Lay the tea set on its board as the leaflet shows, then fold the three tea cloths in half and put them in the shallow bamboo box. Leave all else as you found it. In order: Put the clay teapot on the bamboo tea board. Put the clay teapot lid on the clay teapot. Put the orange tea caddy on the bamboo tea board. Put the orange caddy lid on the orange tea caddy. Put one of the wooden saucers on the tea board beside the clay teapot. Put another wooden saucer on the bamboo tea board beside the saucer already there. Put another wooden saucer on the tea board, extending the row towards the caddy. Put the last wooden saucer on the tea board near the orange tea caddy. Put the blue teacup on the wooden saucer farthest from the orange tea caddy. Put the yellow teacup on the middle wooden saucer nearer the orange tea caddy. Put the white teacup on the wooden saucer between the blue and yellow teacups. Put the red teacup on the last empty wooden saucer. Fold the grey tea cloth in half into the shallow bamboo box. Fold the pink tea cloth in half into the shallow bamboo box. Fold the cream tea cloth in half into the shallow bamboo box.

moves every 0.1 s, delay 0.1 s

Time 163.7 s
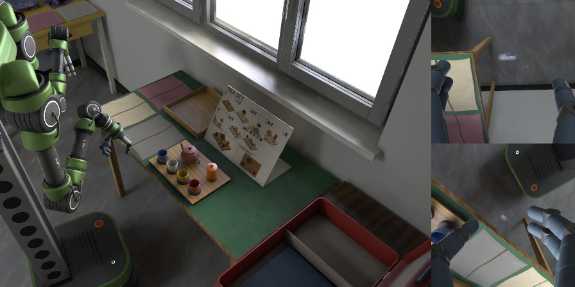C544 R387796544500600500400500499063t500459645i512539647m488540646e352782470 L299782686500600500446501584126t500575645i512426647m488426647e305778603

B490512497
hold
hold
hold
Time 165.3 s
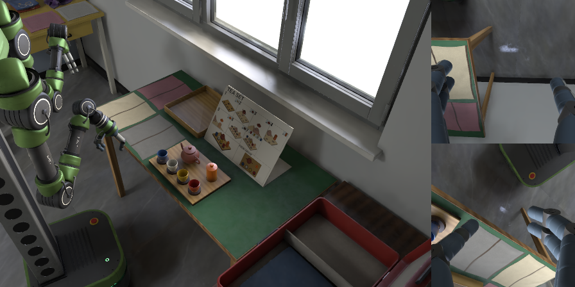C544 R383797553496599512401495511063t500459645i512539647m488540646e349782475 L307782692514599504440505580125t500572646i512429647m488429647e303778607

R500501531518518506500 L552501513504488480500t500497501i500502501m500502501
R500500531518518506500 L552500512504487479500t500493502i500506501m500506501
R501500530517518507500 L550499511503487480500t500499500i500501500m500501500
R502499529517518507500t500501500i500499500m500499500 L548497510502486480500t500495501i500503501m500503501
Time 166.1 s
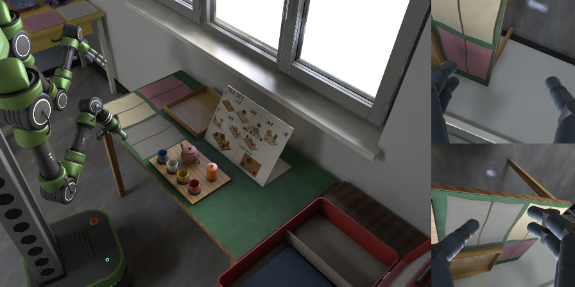C544 R384797574494586550416469544062t500460645i512539647m488539647e351783480 L340782700551584519427531560113t500565647i512435648m488435648e308777609

R506496524515519508500 L546494505498486481500t500490501i500507501m500507501
R507496523515519508500 L545494504498486481500t500499499i500502499m500502499
R508495522514520509500 L542494504496486482500t500501498i500501499m500501499
R509495521513520510500t500501500i500499500m500499500 L539494503495486482500t500500499i500501500m500501500
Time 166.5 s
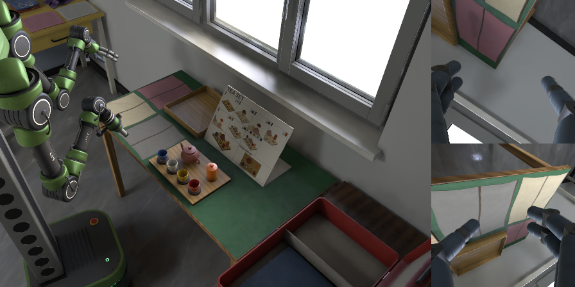C544 R386796583499576565430453554061t500461645i512539647m488539647e351782482 L356780703564572527427548548105t500561647i512439648m488439648e311776609

R510495520513520510500 L537494503494486483500t500500499i500501499m500501499
R510495519513520510500 L537494501494486483500t500496500i500503500m500503500
R511495517513520510500 L537494501493485483500t500500499i500500499m500500499
R511495516512520510500 L537495500493485483500t500496500i500502500m500502500
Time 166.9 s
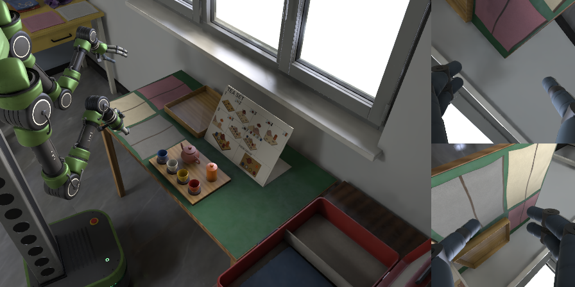C544 R389794590507567574450438560060t500461645i512538647m488538647e352782485 L369778705572560534431565532102t500560646i512440647m488440647e313776610

R511496515512520510500 L536495499493485484500t500492501i500506501m500506501
R512496514511520510500 L534496498492486484500t500498500i500501500m500501500
R512496512511521511500 L532497498491485485500t500496500i500504500m500504500
R513497511510521511500t500501500m500499500 L530498497490485486500t500502499i500501499m500501499
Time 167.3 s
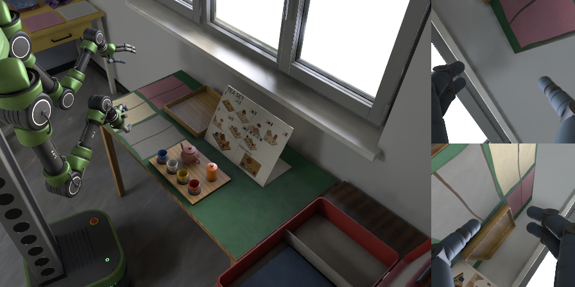C544 R393793596517558580472426561060t500461645i512538647m488538647e353782487 L381777705576549542440579515095t500555646i512443647m488443647e316775610

R513497510510521512500i500499500 L529499496489485487500t500498500i500501500m500501500
R513498509509521512500 L528498495489485487500t500501500i500499500m500499500
R513498508509520512500 L527499495489485487500i500501500m500501500
R513499507509520511500m500499500 L526500494489485487500t500499500i500502500m500502500
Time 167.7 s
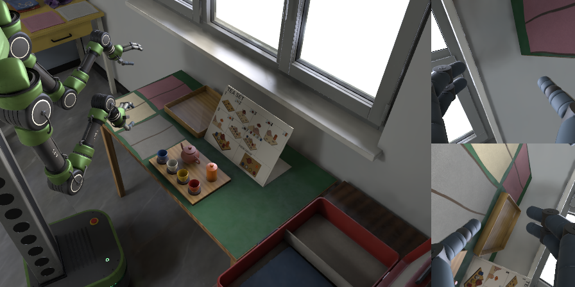C544 R398792599529553580497417556059t500462645i512538647m488538647e354782490 L391777705575543550452588496093t500555646i512444647m488444647e319775610

R512500506509521511500 L526502493488485487500t500496500
R512501505509521512500 L525503492487485488500t500498500i500502500m500502500
R511501504508521513500 L524504490486485489500t500497500i500503500m500503500
R512501503507521513500t500501500i500499500m500499500 L523504490486485491500t500492500i500507500m500507500
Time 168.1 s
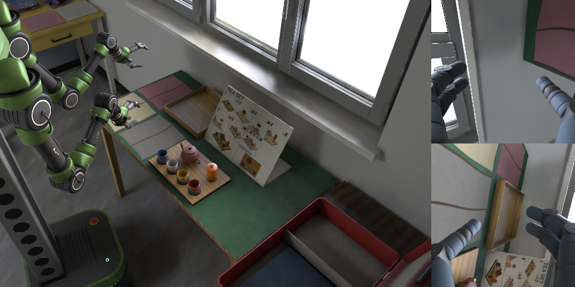C544 R403792602541550576520413545058t500462645i512538647m488537647e355781492 L399777703572540557468592476089t500553646i512446647m488446647e322774610

R511502502506521513500 L522506488486485491500t500499500i500501500m500501500
R511503501506520513500 L520506489486486492500t500495500i500505500m500505500
R507503500504514509500 L514504491490490494500t500504500i500499500m500499500
hold
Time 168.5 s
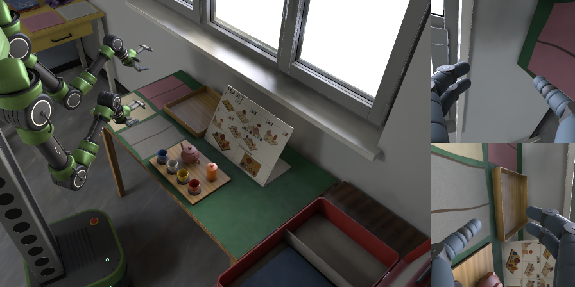C544 R407793603551552569543415532057t500463645i512537647m488537647e357781495 L406780700566543562482589458080t500548646i512451647m488451647e325773610

hold
L500499498
hold
hold
R503501499503507505500 L506502494495495497500t500499500i500501500m500501500
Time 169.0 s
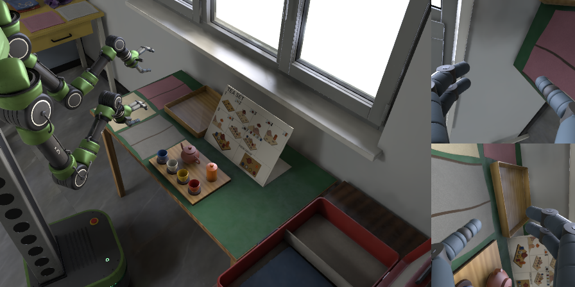C544 R407793603552552567546416529057t500463645i512537647m488537647e357781495 L408780700565543563485588455085t500552646i512450647m488450647e325773610

R505502499504513509500 L512505490491490495500t500495500i500504500m500504500
R507504499505519513500 L517508485487486493500t500499500i500501500m500501500
R507505499505520514500 L518509482485485494500t500493500i500505500m500505500
R506506498504521514500 L518510480484485495500t500499500i500501500m500501500
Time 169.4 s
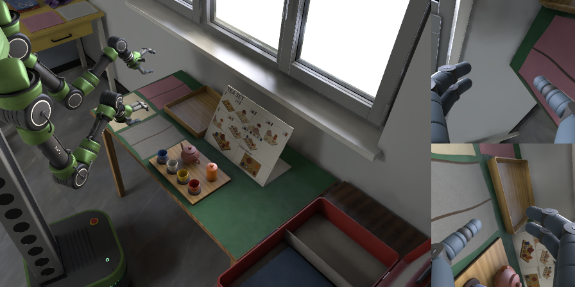C544 R409794603556555562557420519057t500463645i512537647m488537647e358781497 L411782697560546565495583445080t500549646i512452647m488452647e327773609

R506506498504521514500t500501500i500499500m500499500 L517511479483485496500t500496500i500503500m500503500
R505507497503521515500 L516512478483485496500t500501500i500500499m500500499
R504507497504520515500 L516512478483485496500t500496500i500503500m500503500
R502507496504520515500 L515512477483485496500t500499500i500501500m500501500
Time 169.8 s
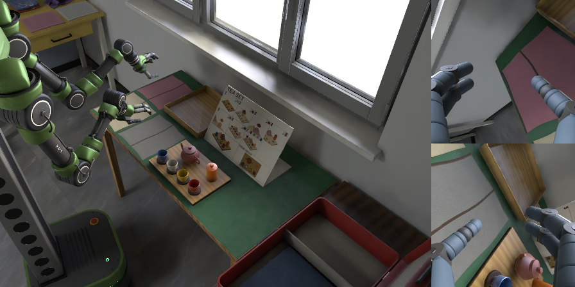C544 R411797602560561552570429503056t500463645i512537647m488536647e359780499 L416786691553555565508573432075t500546646i512454647m488454647e329772608

R501508496503520515500i500499500 L514512476483486497500t500497499i500503500m500503500
R500507496503520515500 L513513473483486498500t500500499i500501500m500501500
R499507497502520515500 L513512471483486499500t500496500i500503500m500503500
R497507497501520516500 L513513469482485500500t500499500i500501500m500501500
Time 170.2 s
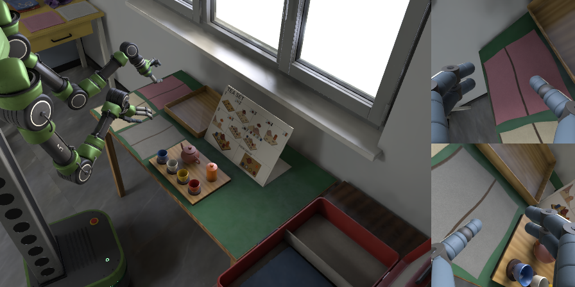C544 R412800601559571539581444481055t500463646i512536647m488536647e360779502 L422791683543566561525556421070t500544645i512456647m488456647e333772607

R497507497501520516500m500499500 L512513467482485501500t500498500i500503500m500503500
R496507497501520516500 L512513466482485501500t500496500i500503500m500503500
R495507496501520516500 L511513465482486501500t500499500
R493507496500519517500 L510512464482486501500t500497500i500502500m500502500
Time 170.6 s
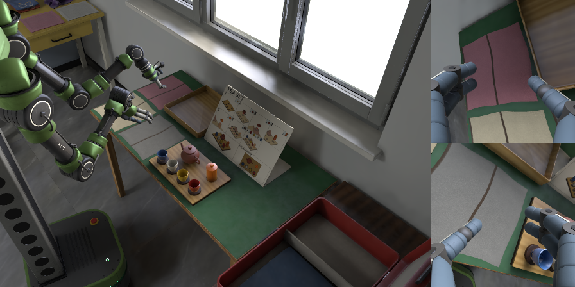C544 R411803600552581526583459461055t500463646i512536647m488535647e362778504 L426796673533578553539540417064t500540645i512459647m488459647e336771606

R492506497500519517500t500501500i500499500m500499500 L509512463482486502500t500499500i500501500m500501500
R491505498500519517500 L508511462482486503500t500496500i500503500m500503500
R490504498500519517500 L508511461482486504500t500499500
R489503498499519517500 L507509459482486505500t500497500
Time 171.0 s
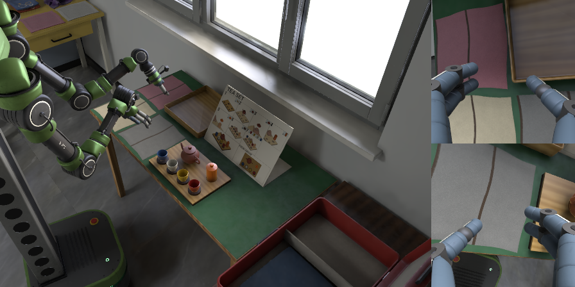C544 R408805599540590516579475443054t500464646i512535647m488535647e364777507 L429801660523588540551524418059t500538645i512461647m488461647e339770604

R488503498498519517500 L507508457482487506500t500499500i500502500m500502500
R488502499498518517500 L506507456482487507500t500496500i500503500m500503500
R487502500498518518500 L505507455482487507500t500499500
R488504500498518518500 L504508456482486507500t500497500
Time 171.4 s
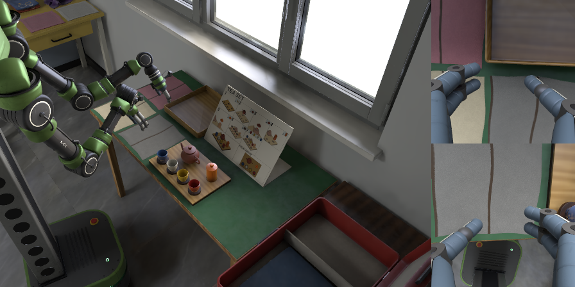C544 R404806599525597507568488428054t500464646i512535647m488535647e365776509 L431804647512596524563512423054t500535645i512464647m488464647e342769603

R488506500498518518500t500501500i500499500m500499500 L504509457482487507500t500499500
R489511499498516516500 L504514462484488506500t500500501i500501500m500501500
R490517499498514514500 L503522467486490505500t500501500
R492527499499509509500 L502531477491493504500i500501500m500501500
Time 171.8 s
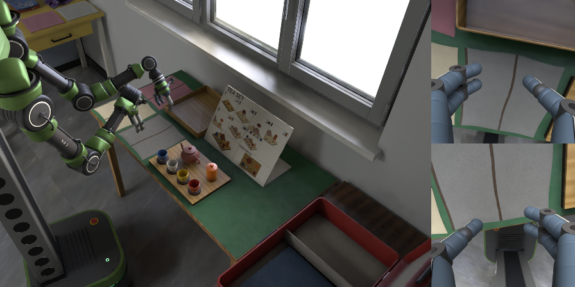C544 R400809599506600501554498416053t500465646i512535647m488534647e367776510 L433808633502600506573502432053t500535646i512465647m488465647e344768601

R494536499 L501538485
R496541499 L500542492
R498541499 L499541496
R499533499 L499533499500500499500
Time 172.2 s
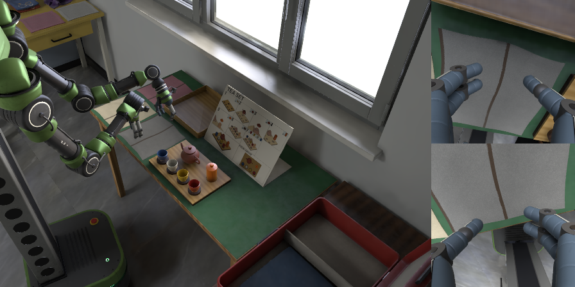C544 R398821599500600500549500413052t500465646i512535647m488534647e366777508 L433820628499600500576500435052t500535645i512465647m488465647e343769600

R499523499 L499523500
R499512499 L499512500
R499505499 L499505499
hold
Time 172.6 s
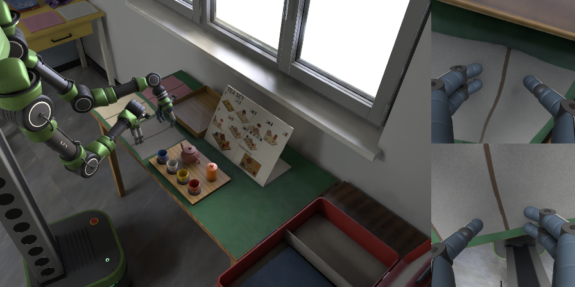C544 R398828599500600500549500413052t500465646i512535647m488534647e365777507 L433828628500600500576500435052t500535645i512465647m488465647e343769600

hold
hold
R500502499 L500502499
R500505499 L500505499
R499507499 L500507498
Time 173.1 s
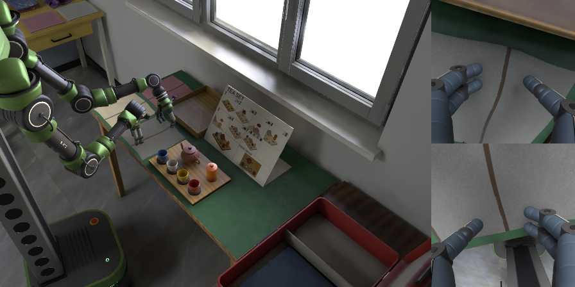C544 R398829599500600500549500413052t500465646i512535647m488534647e365777507 L433828628500600500576500435052t500535645i512465647m488465647e343769599

R499507500 L500508498
R499507500 L500508498
R499507499 L500508498
R499505499
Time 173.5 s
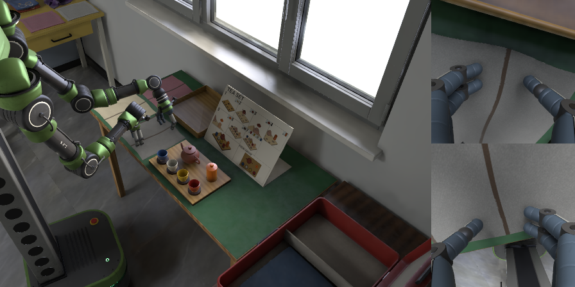C544 R398832599500600500549500413052t500465646i512535647m488534647e365777507 L433832627500600500576500435052t500535645i512465647m488465647e343769599

R500503499 L500502499
hold
hold
hold
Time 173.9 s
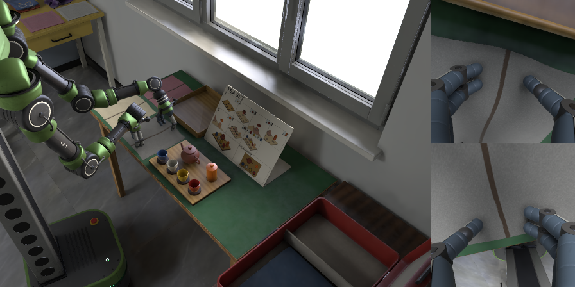C544 R398833599500600500549500413052t500465646i512535647m488534647e365777507 L434833627500600500576500435052t500535645i512465647m488465647e343769599

hold
R499500499 L499501499
R499502499 L499502499
R499503499 L499503499
R499504499 L500503499
R499504499 L500503499
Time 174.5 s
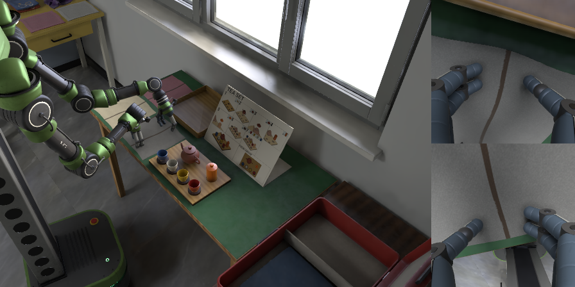C544 R398833599500600500549500413052t500465646i512535647m488534647e365777507 L433833627500600500576500435052t500535645i512466647m488466647e343769600

Ri500499499
R499503499 Li500501500m500501500
hold
hold
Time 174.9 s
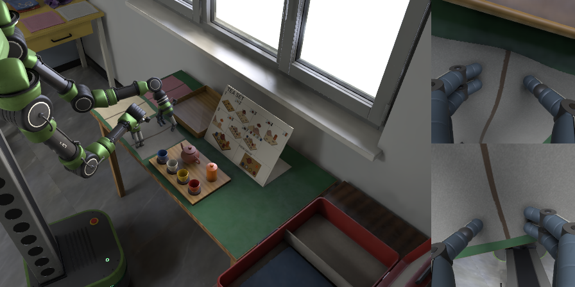C544 R398833599500600500549500413052t500465646i512534646m488534646e365777507 L434834627500600500576500435053t500535645i512465646m488465646e344769600

Lt500498500i500503500m500503500
Rt500505499i500497500m500496500 Lt500496500
Rt500510498i500493499m500493499 L499501499t500498500
Rt500512498i500491499m500490499 Lt500496499i500504500m500504500
L499502499t500491498i500508499m500508499
Rt500493502i500504501m500498501 Lt500489498i500510499m500510499
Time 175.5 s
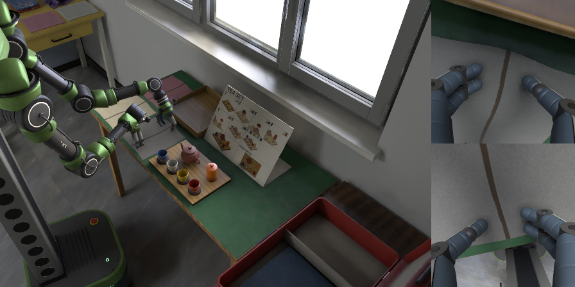C544 R398834599500600499549499413038t500475644i512527645m488533646e365777507 L433833627500600500576501435049t500532645i512466646m488466646e343769600

R500500500500500500500 L500499500500500500500t500493499
Lt500495499i500508499m500509499
R500500499 L500499499t500495499i500507499m500509499
Rt500498500m500497500 Lt500495499i500506499m500507499
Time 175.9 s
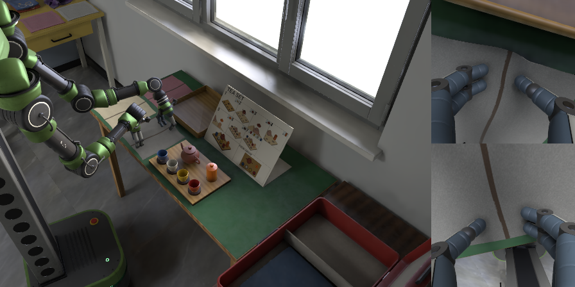C544 R398833599500600499549499413047t500468646i512531646m488533647e366777508 L434834627499600500576501435030t500522643i512475645m488475645e344769600

Lt500495500i500505500m500505500
Lt500507503i500496502m500497502
Lt500515503i500489502m500489502
Rm500497500 Li500489501
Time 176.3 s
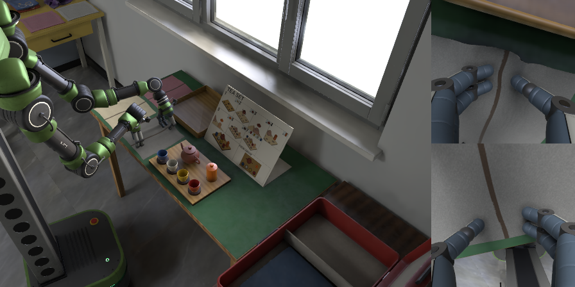C544 R398833598500600499549499413048t500467646i512532646m488533647e365777507 L434833627500600500576501435027t500522645i512477646m488477646e343769599

Lt500510500m500491500
Lt500507500i500496500m500496500
Lt500502500
Lt500499500i500498500m500498500
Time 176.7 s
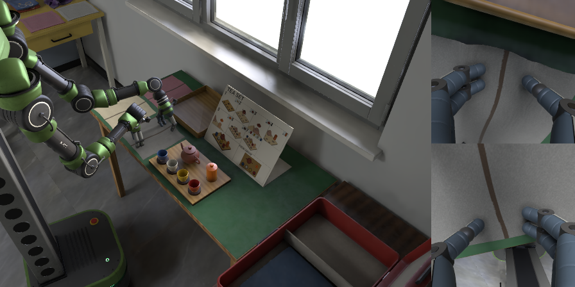C544 R398833598500600499549499413048t500467646i512532646m488532647e365777507 L434833627500600500576501435048t500535645i512469646m488469647e343769599

R499501500 L499500500
L499501500i500498500
R499502500 L499502500
hold
L499502500i500498501
Rt500501500i500499500m500496500 L499503500t500499500i500499501
Rt500505500i500495500m500494500 Lt500495500i500504500m500504500
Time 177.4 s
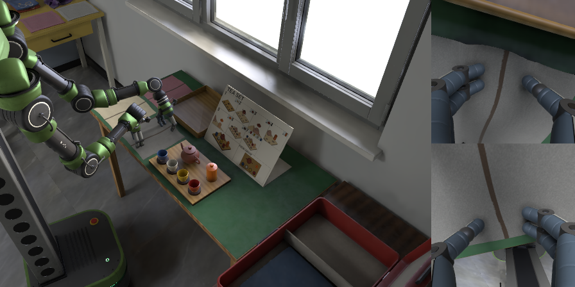C544 R398833598500600499550499413048t500467646i512532646m488532647e366777508 L434834627500600500576501435048t500533645i512469646m488468646e344769600

R499503500
Rt500505500i500495500m500499500 L499502500t500495500i500504500m500505500
Rt500506500i500495500 Lt500495500i500505500
R499502499i500495500m500499500 Lt500495500m500505500
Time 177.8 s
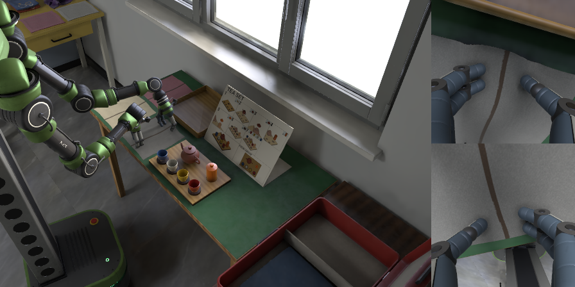C544 R398833599500600499550499413042t500471646i512527646m488533647e366777508 L433833627500600500576501435044t500531646i512470646m488470646e344769600

Rt500506500i500495500m500499500 Lt500495500i500500501m500505500
Rt500506500i500495500m500499500 Lt500494500m500505500
Rt500506499i500495500 Lt500494500m500505500
Rt500507499i500495500 Lt500494500m500505500
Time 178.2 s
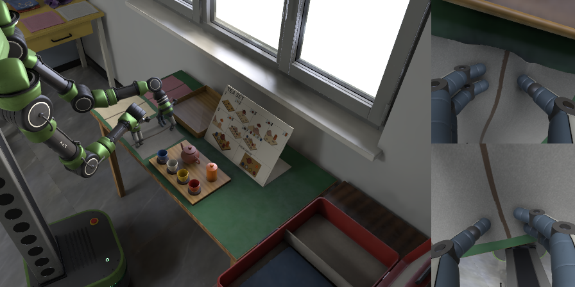C544 R398833599500600500550500413034t500476646i512520646m488534647e366777508 L434833627500600500576501435036t500526646i512470647m488476646e344769600

R500503499i500495500 Lt500494500m500505500
Rt500505500i500495500 Lt500493499m500505500
Rt500505500i500495500 Lt500493499i500501499m500505500
Rt500505500i500499500 L499502500t500493499m500505500
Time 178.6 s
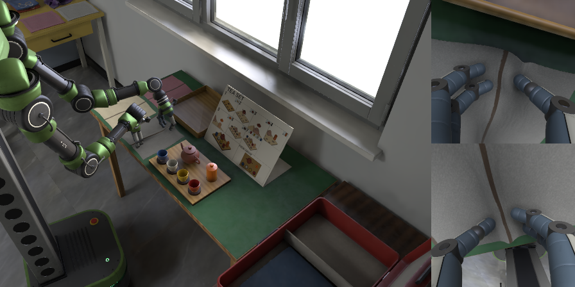C544 R398833599500600499549499413026t500483646i512518647m488533646e366777508 L434833627500600501576501435027t500520646i512470647m488481647e344769600

Rt500505500 Lt500495500m500505500
R499502499t500505500 Lt500495500
Rt500505500i500499500 L500502499t500495500m500501500
Rt500506500 L500503499t500494500
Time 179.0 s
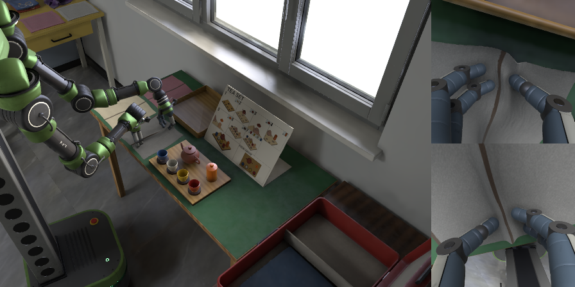C544 R398833599500600499549499413022t500487646i512519647m488534647e365777508 L433833627499600500576501435022t500515646i512470646m488482647e344769600

Rt500506500 Lt500494500
R500503498t500507499 L499502500t500494500m500501500
Rt500508499 Lt500493499
Rt500508499 Lt500492499
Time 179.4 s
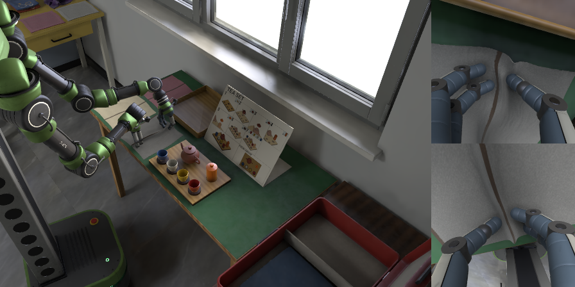C544 R398833599500600500549500413017t500491647i512518647m488534647e366777508 L434833627500600500576500435018t500512647i512470646m488482647e344769600

Rt500507499 Lt500492499
Rt500509496i500494498m500494499 L498503500t500493499
Rt500517490i500485495m500485497 Lm500501500
Rt500523485i500479492m500478495 Lt500488494i500508499m500509497
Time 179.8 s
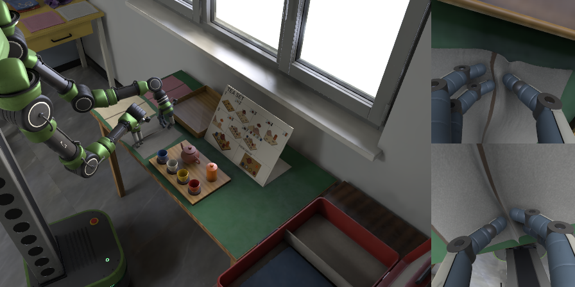C544 R398834598500600499549499413004t500501643i512513645m488531646e366777507 L434833627500600500576500435013t500507647i512470646m488483647e344769600

Rt500519487i500482492m500479495 Lt500479488i500516497m500517494
Rt500518488i500481492m500486496 Lt500476484i500521494m500521491
Ri500480492 Lt500482488m500519492
R499502500 Lt500484489m500520492
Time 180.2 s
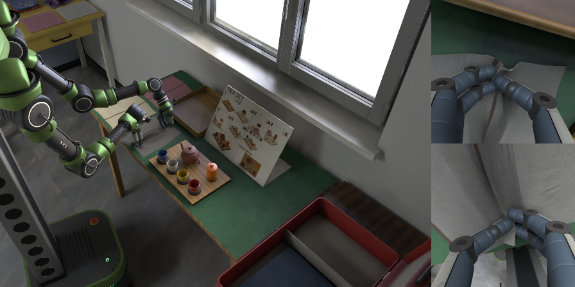C544 R398834599500600499549499413000t500504641i512513645m488518644e365777507 L433834628499600500576501435000t500496641i512484644m488486645e343769600

Rt500517489 Li500509497
L500502499
L500502499
hold
R499503499
hold
R499502499
Rt500517489
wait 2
R499499499 L500499499
R499495499 L500494499
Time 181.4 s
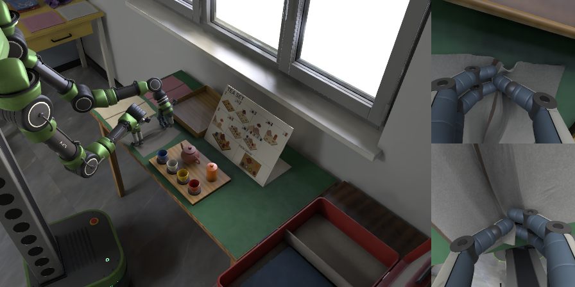C544 R398834599501600499549499413000t500504642i512514645m488518644e365777507 L433834627499600500576501435000t500496641i512484644m488487645e344769600

R499489499i500479492 L500488499
R499483499m500491497 L500482499
R498478499 L500478499t500484490i500509497
R498475499t500518488m500491497 L500475499
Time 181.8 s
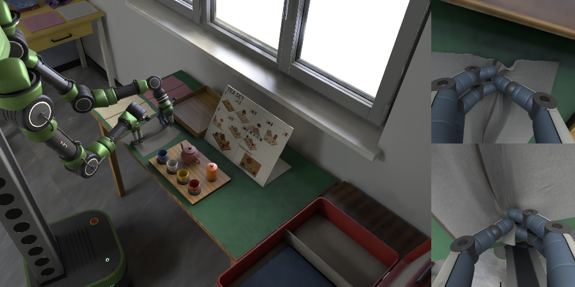C544 R398830599500600499549499413000t500504642i512513646m488518644e365777507 L433830627499600500576501435000t500496641i512484644m488487645e343769599

R498473500i500479491 L500472499499500499500
R499471500 L501470499497500498500t500483489m500520492
R499469501 L501468499496499497500
R498467500 L501466499496499496500i500510496
